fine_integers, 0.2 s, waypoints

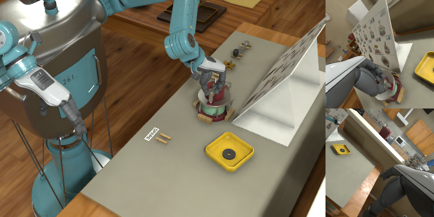R 433 -305 316, 0 0 -100, 100 0 0, 96, tips 15 -12 123, 21 106 124, 4 106 125. L 578 153 139, 0 0 -100, -47 -88 0, 14, tips 15 -30 124, 24 -58 126, 6 -61 125. Base. Camera 993 -702 944, -42 60 -68, 83 55 -3
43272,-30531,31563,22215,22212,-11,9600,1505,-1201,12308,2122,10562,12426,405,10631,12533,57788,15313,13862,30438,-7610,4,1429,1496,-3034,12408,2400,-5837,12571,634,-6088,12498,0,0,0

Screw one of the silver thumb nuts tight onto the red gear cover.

43279,-30528,31561,22216,22210,-11,9600,1500,-1198,12309,2123,10560,12426,403,10630,12534,57729,15396,13351,30434,-7596,-5,2,1694,-4179,12115,2229,-5047,12290,631,-5743,12396,-7,15,0
